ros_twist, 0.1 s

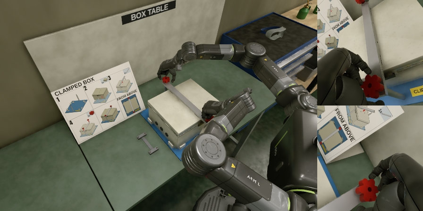R 636 -317 197, -1 -3 -100, 100 4 -1, 35, tips 15 12 124, 15 81 126, 6 44 74, -10 40 66, -21 40 59. L 347 -147 197, 0 0 -100, -95 30 0, 35, tips 15 -12 124, 15 -81 125, 6 -43 74, -10 -40 66, -21 -40 59. Base. Camera 339 487 943, 26 -61 -75, -92 -40 1

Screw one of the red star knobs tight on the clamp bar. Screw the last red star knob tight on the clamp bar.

right_twist: {linear: {x: 0.002, y: 0.005, z: -0.003}, angular: {x: -0.01, y: -0.02, z: 0.08}}
right_gripper: {position: 0.035}
right_thumb: {thumb_x: 0.000, thumb_y: 0.000, thumb_z: 0.000}
right_index: {index_x: 0.000, index_y: 0.000, index_z: 0.000}
right_middle: {middle_x: 0.000, middle_y: 0.000, middle_z: 0.000}
right_ring: {ring_x: 0.000, ring_y: 0.000, ring_z: 0.000}
right_little: {little_x: -0.004, little_y: -0.011, little_z: 0.008}
left_twist: {linear: {x: 0.000, y: 0.007, z: -0.004}, angular: {x: 0.01, y: -0.03, z: 0.09}}
left_gripper: {position: 0.035}
left_thumb: {thumb_x: 0.000, thumb_y: 0.000, thumb_z: 0.000}
left_index: {index_x: 0.000, index_y: 0.000, index_z: 0.000}
left_middle: {middle_x: 0.000, middle_y: 0.000, middle_z: 0.000}
left_ring: {ring_x: 0.000, ring_y: 0.000, ring_z: 0.000}
left_little: {little_x: -0.004, little_y: 0.010, little_z: 0.008}
cmd_vel: {linear: {x: 0.000, y: 0.000}, angular: {z: 0.00}}
